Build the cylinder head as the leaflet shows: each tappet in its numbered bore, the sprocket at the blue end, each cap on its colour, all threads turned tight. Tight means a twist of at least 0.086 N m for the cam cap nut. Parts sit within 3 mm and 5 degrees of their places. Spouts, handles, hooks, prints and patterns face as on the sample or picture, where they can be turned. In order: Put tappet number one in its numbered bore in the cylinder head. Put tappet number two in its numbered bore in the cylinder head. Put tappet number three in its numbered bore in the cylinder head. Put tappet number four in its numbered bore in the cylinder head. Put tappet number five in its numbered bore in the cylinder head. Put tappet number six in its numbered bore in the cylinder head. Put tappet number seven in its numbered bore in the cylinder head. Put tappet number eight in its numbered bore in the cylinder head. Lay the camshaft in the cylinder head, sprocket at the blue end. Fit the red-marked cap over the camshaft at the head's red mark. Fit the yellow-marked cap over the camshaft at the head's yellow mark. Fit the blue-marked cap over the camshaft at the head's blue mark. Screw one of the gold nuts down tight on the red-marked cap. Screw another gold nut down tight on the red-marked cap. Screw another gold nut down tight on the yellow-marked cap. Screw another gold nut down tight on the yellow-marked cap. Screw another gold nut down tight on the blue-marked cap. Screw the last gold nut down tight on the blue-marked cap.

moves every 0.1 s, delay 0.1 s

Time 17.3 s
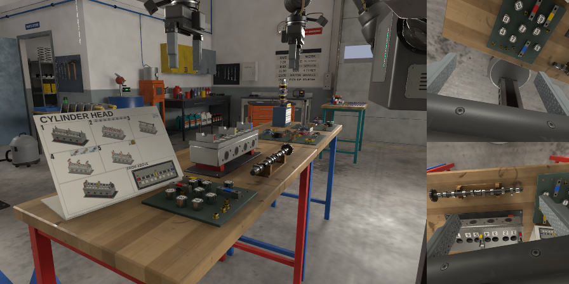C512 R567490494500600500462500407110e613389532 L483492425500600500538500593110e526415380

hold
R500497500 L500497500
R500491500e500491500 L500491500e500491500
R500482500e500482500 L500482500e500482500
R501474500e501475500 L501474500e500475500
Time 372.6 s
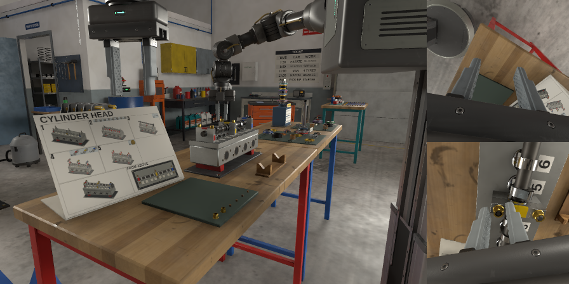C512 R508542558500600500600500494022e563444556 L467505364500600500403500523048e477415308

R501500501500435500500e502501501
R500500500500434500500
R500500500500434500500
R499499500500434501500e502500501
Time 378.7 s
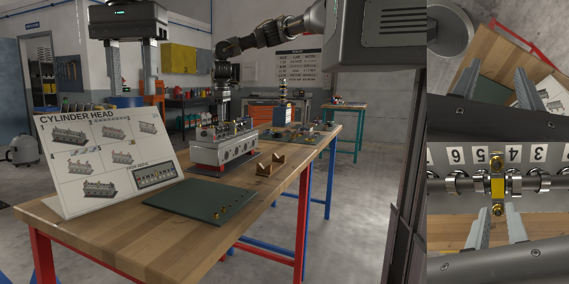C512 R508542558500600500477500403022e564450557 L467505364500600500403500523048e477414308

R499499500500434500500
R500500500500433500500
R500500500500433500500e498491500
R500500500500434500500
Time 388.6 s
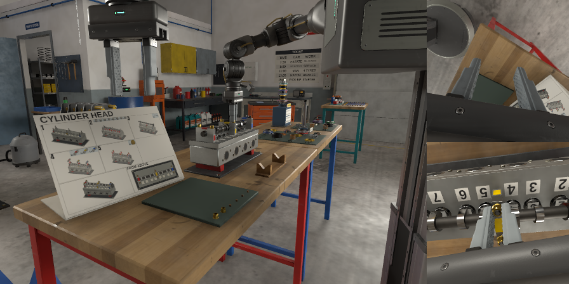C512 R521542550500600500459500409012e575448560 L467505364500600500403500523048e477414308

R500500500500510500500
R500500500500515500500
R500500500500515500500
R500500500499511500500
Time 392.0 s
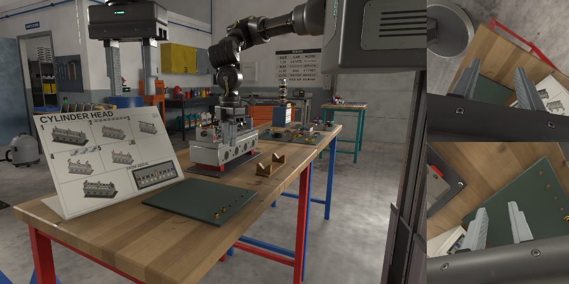C512 R512553477500600500558500419029e526456532 L467505364500600500403500523048e477414308

R494521446499473500500
R494522446499473500500
R494521446500473500500e475518447
R494521445500473501500e477515443
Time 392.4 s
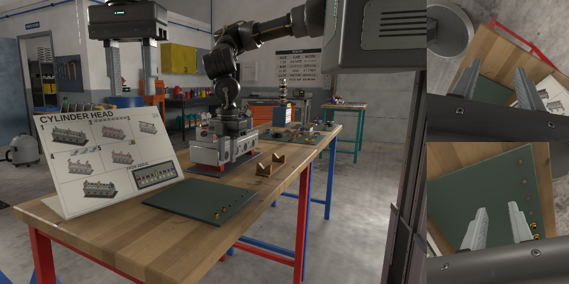C512 R510561456500600500583500444029e514465513 L467505364500600500403500523048e477414308

R493521445500473501500
R494522446500474500500
R495522450500475500500
R496523457500478500500
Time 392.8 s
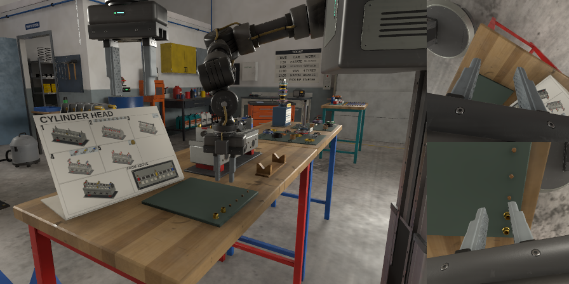C512 R507570435501600500597499477029e506471491 L467505364500600500403500523048e477414308

R497522471499482501500
R498520485499487501500
R499512495
R499505499500498500500
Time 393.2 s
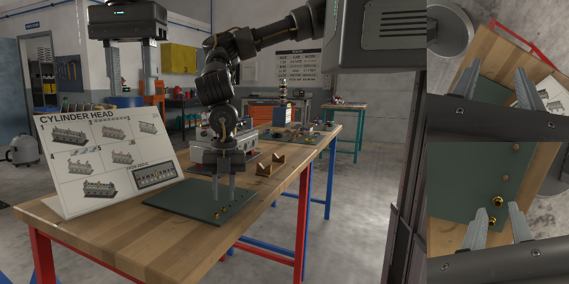C512 R506578425500600500600500499029e505477478 L467505364500600500403500523048e477414308

hold
hold
hold
hold
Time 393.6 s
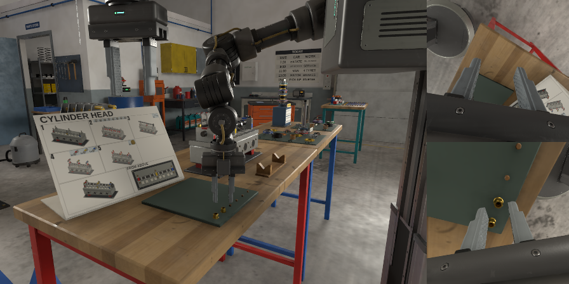C512 R506579425500600500600500499029e506478477 L467505364500600500403500523048e477414308

R501500501
hold
hold
hold
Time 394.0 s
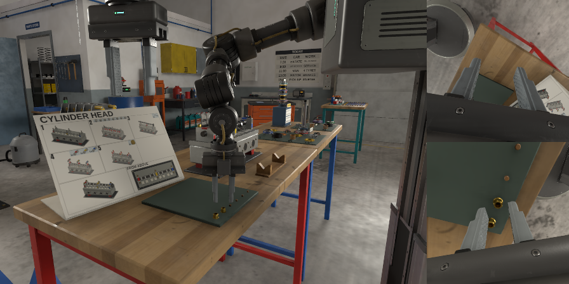C512 R506579425500600500600500499029e506478478 L467505364500600500403500523048e477414308

R500506500500501500500
R500512500500503500500
R501515500
R500512500
R500508500
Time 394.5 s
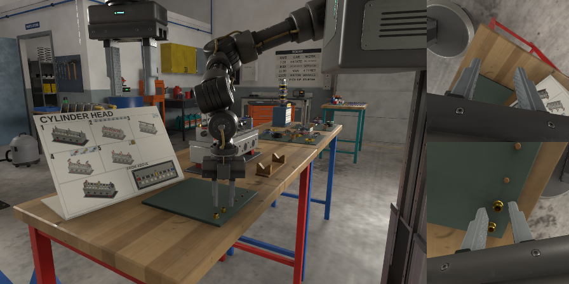C512 R506582425500600500600500497029e506481477 L467505364500600500403500523048e477414308

R500506500
hold
hold
hold
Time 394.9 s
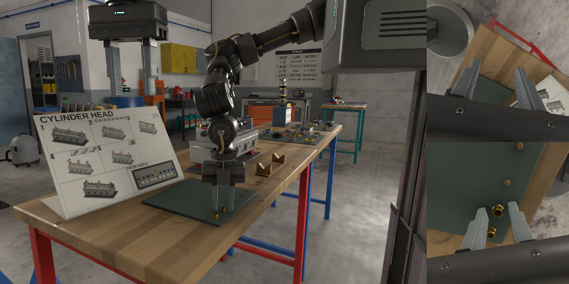C512 R506585425500600500600500497029e507483477 L467505364500600500403500523048e477414308

R500500500500500500470
hold
hold
hold
hold
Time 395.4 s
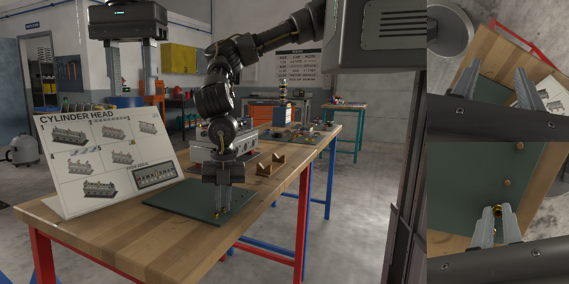C512 R506585425500600500600500497012e507483477 L467505364500600500403500523048e477414308

hold
R500498500
R501492501e497491500
R501484503500498500500
R503477513500494500500
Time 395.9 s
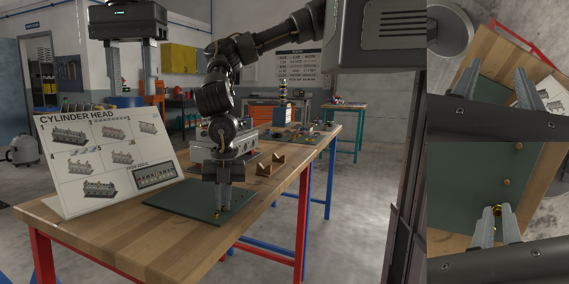C512 R506583425500600500600500497012e507482477 L467505364500600500403500523048e477414308

R506473526500490500500
R509471540500487500500
R511471549500485500500
R513474554500484500500
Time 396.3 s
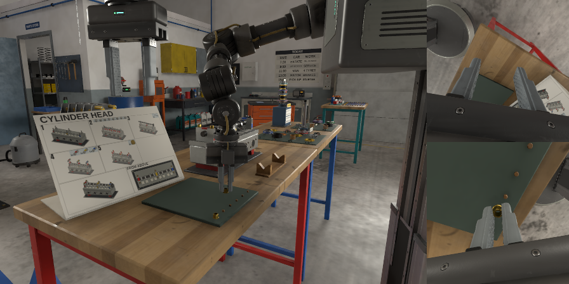C512 R508573436500600500599500510012e505473486 L467505364500600500403500523048e477414308

R513477555500484500500e511471551
R513479555500484499500e516474551
R513480555501483499500e519473552
R513481555500484500500
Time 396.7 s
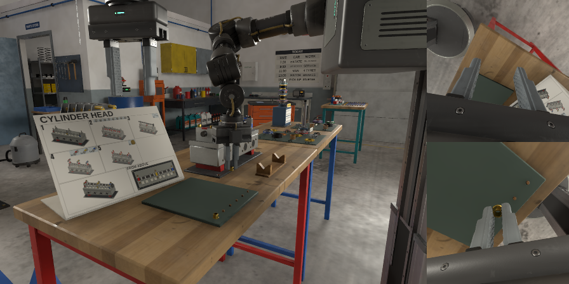C512 R513564457500600500595500532012e510463506 L467505364500600500403500523048e477414308

R513482556500484500500
R513483556500484500500
R513483557501484500500
R513483557501484500500e549489552
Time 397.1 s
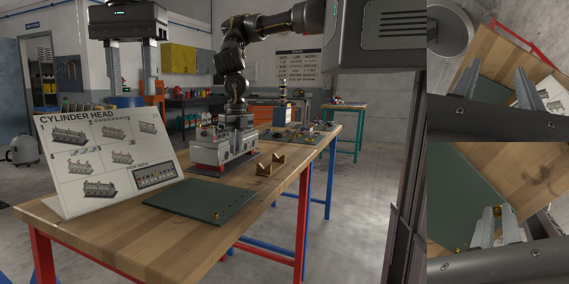C512 R518557478500600500586500551012e521454526 L467505364500600500403500523048e477414308

R513483556500484500500e555490551
R513484557500484500500e556488546
R513485557500484500500e556487538
R513484557501483500500e561492535
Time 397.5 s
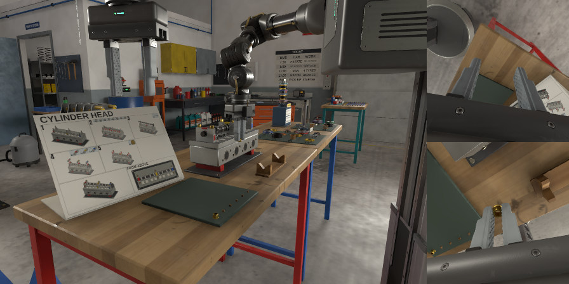C512 R523551499500600500573501568012e542450545 L467505364500600500403500523048e477415308

R514484557501483500500
R513484557500484500500
R513484557500484500500
R513484557500484500500
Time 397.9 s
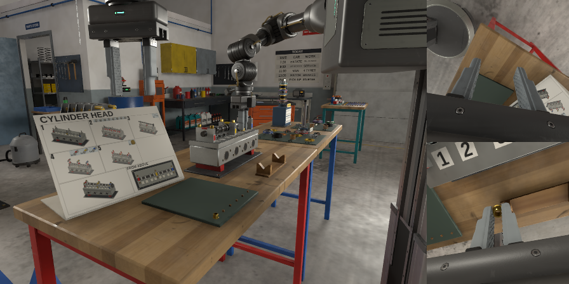C512 R528545521500600499557501582012e565446557 L467505364500600500403500523048e477414308

R513484556501483500500
R513484556501483500500
R513484556501483500500
R513485556501484500500
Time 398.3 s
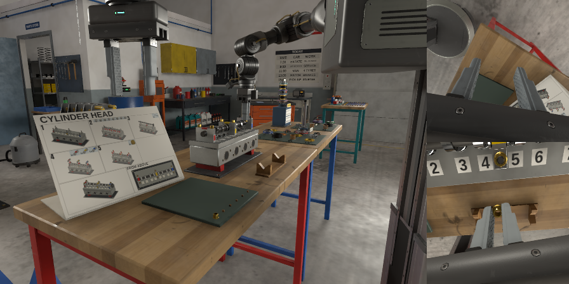C512 R534538543500600499538501593012e584445561 L467505364500600500403500523048e477414308

R513485557501484500500
R513486558501484500500
R513488558501483500500e513498499
R513493559501483499500e506496500
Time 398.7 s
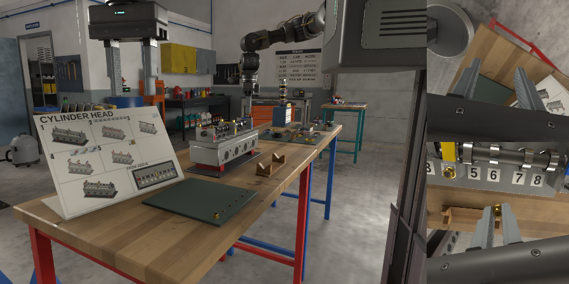C512 R539533565499600500518501598012e595445562 L467505364500600500403500523048e477414308

R512497556501484500500e501498500
R510503547501487500500e497500500
R508508534501490500500e495500500
R504512520501493500500e493501500
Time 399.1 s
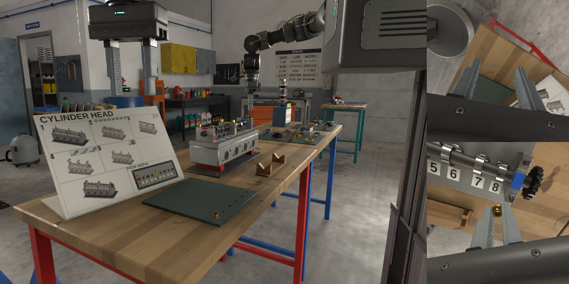C512 R544533584500600499499501600012e597444562 L467505364500600500403500523048e477414308

R502512510500494500500
R500508503
hold
R500500500
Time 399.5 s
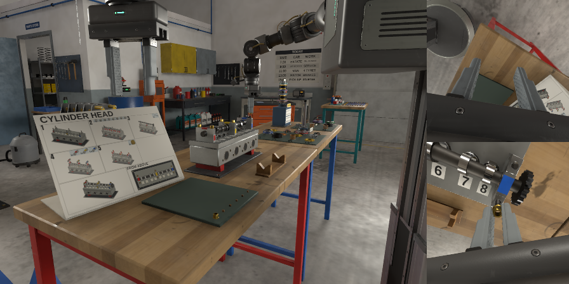C512 R544536588500600499492500600012e594445562 L467505364500600500403500523048e477414308

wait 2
R500501500
R499502499
R499504499
R499505499
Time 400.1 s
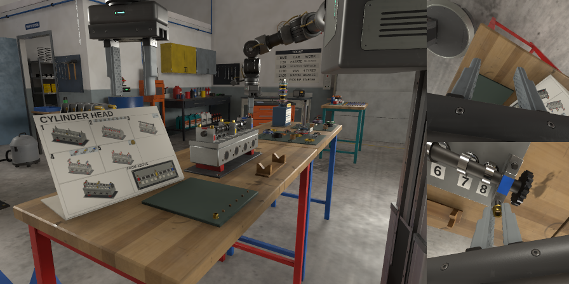C512 R544537588500600500492500600012e594445562 L467505364500600500403500523048e477414308

R500506500
R500506500
R501507500
R500507500
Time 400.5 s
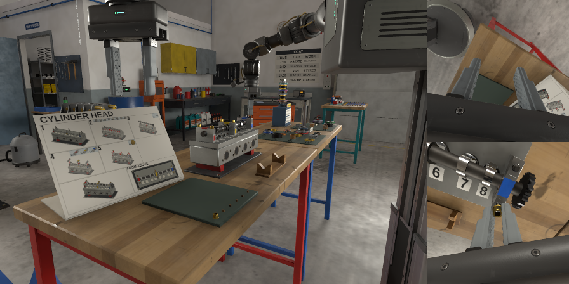C512 R544539588500600500492500600012e593446562 L467505364500600500403500523048e477414308

R500505500
hold
R500500500
hold
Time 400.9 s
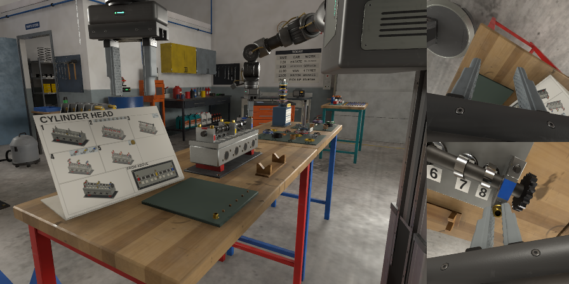C512 R544541588500600500492500600012e593446562 L467505364500600500403500523048e477414308

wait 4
R500500500500523500500
R500500500500546500500
R500500500500561500500
R500500500500562500500
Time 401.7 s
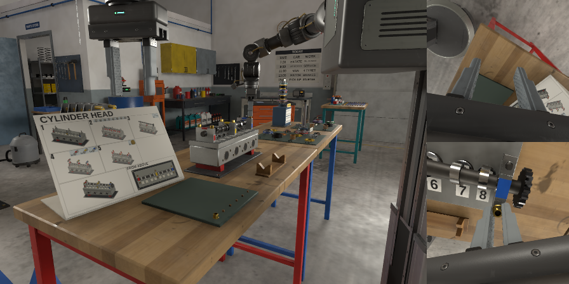C512 R544541588500600500519500598012e593447562 L467505364500600500403500523048e477414308

R500500500500563500500
R500500500500563500500
R500500500500562500500e500500499
R500500500500563500500
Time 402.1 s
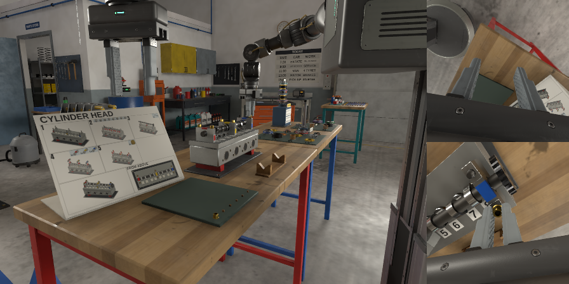C512 R544541588500600500585500552012e594448562 L467505364500600500403500523048e477414308

R500500500499563500500
R500500500499563500500
R500500500500562500500
R500500500500563500500
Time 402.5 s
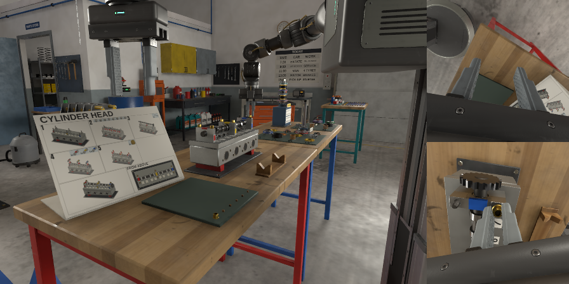C512 R544541588500600500596500473012e594449562 L467505364500600500403500523048e477414308

R500500500500563500500
R500500500500563500500e500499501
R500500500500562500500
R500500500500563500500
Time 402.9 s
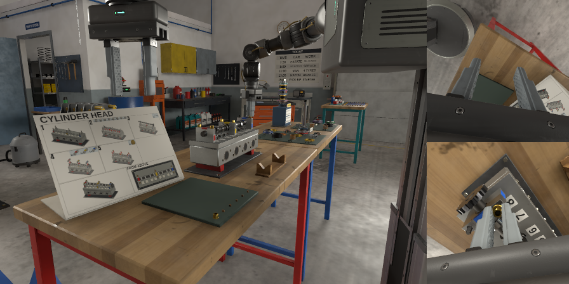C512 R544541588500600500545500411012e594450562 L467505364500600500403500523048e477414308

R500500500499562500500
R500500500500563500500
R500500500500563500500
R500500500500563500500
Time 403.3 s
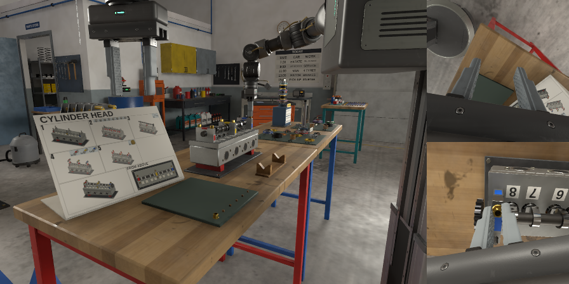C512 R544541588500600500465500406012e594451562 L467505364500600500403500523048e477414308

R500500500500563500500
R500500500500559500500e501498499
R500500500500540501500
R500500500500518500500
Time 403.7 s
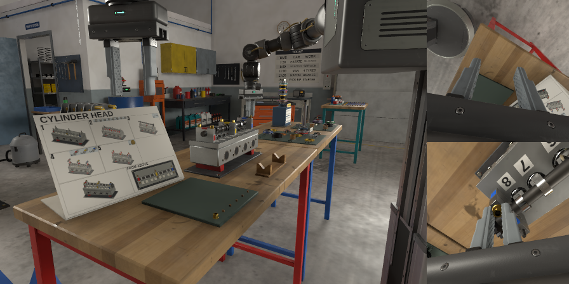C512 R544541588500600500408500462012e594452562 L467505364500600500403500523048e477414308

R500500500500504500500
hold
hold
R500500500500500500510
hold
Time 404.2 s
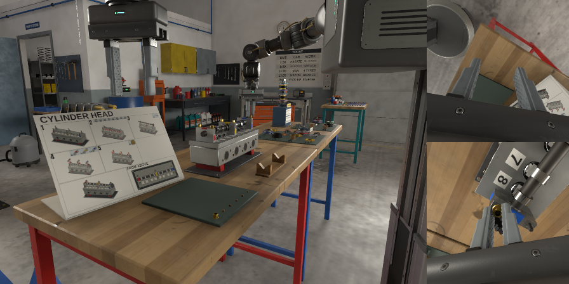C512 R544541588500600500403500477012e594451562 L467505364500600500403500523048e477414308

hold
hold
hold
hold
R500500500500487500500
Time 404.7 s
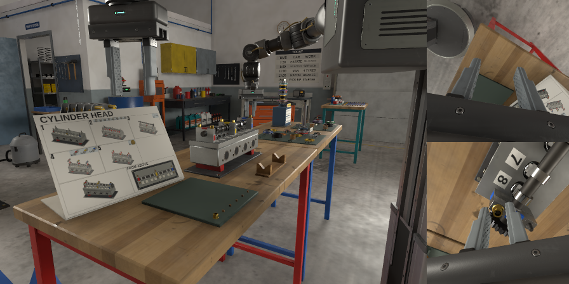C512 R544541588500600500403500477022e594451562 L467505364500600500403500523048e477414308

R500500500500464500500
R500500500500444500500
R500499500500435500500
R500499500500434500500
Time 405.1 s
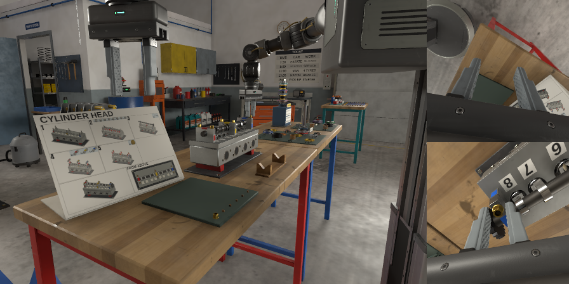C512 R544541588500600500426500433022e594451562 L467505364500600500403500523048e477414308

R500499500500434500500
R500500500500434500500
R500500500500434500500e499495500
R500500500500434500500
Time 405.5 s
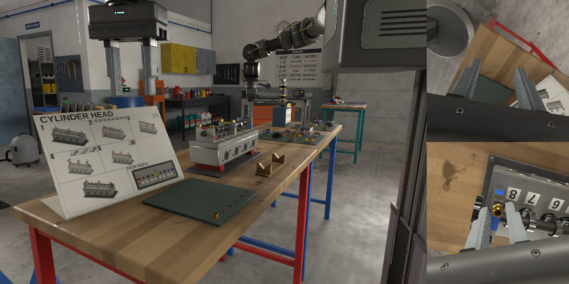C512 R544541588500600500503500400022e594451562 L467505364500600500403500523048e477414308

R500500500500433501500
R500500499500435500500
R501500499501433500500
R500499500501434500500
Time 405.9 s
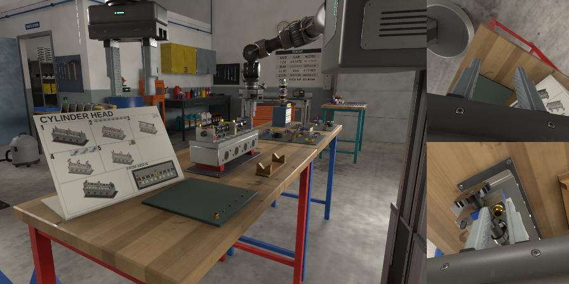C512 R544541588500600500578500438022e594450562 L467505364500600500403500523048e477414308

R500500500500433500500e499494500
R500500500500434500500
R500500500500434500500
R500500500500435500500
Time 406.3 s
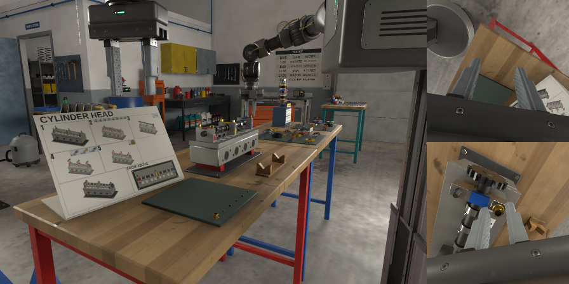C512 R544541588500600500598500521022e593448562 L467505364500600500403500523048e477414308

R500499500500433500500
R500499500500434500500
R500500500500433500500
R500500500500434500500
